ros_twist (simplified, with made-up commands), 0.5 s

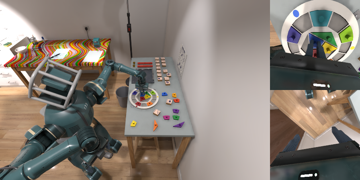R 398 -124 282, 0 0 -100, 0 100 0, 110. L 238 552 32, 0 0 -100, 96 28 0, 12. Base. Camera 697 -232 967, -40 59 -70, 85 53 -4

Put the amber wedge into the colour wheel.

right_twist: {linear: {x: 0.000, y: 0.000, z: 0.000}, angular: {x: 0.00, y: 0.00, z: 0.00}}
right_gripper: {position: 0.110}
left_twist: {linear: {x: 0.000, y: 0.000, z: 0.000}, angular: {x: 0.00, y: 0.00, z: 0.00}}
left_gripper: {position: 0.028}
cmd_vel: {linear: {x: 0.000, y: 0.000}, angular: {z: 0.000}}
